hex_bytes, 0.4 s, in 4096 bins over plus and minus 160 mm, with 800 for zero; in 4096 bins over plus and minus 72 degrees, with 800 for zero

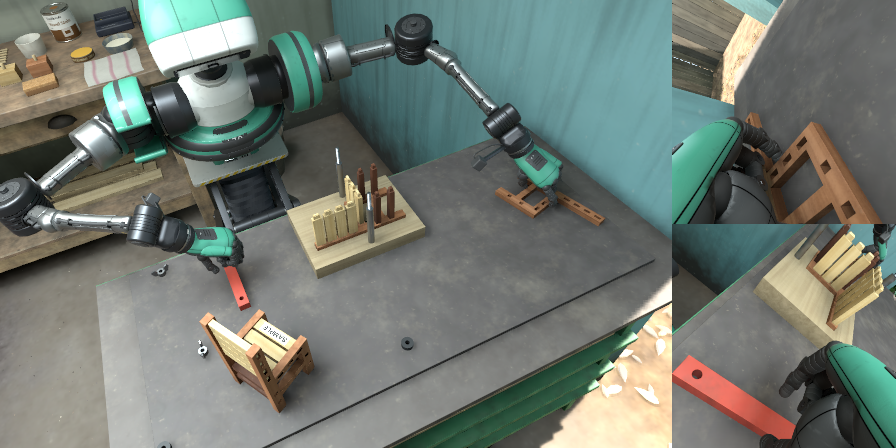R -312 782 614, 1 100 -1, 90 -1 43, 24, tips 15 20 124, 15 74 126, 7 43 74, -10 40 66, -22 39 60. L 415 815 796, 28 94 21, -61 0 79, 40, tips 15 -9 125, 16 -86 126, 6 -44 68, -10 -40 60, -21 -39 54. Base. Camera 843, -7 74 67, 100 9 0

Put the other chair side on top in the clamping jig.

800800800800800800C178008008008008008008008008008008008008008008007C680A7347FC7FE809BBF8008008008008008008007FF7D68017F57EB7F97F07E3800800800
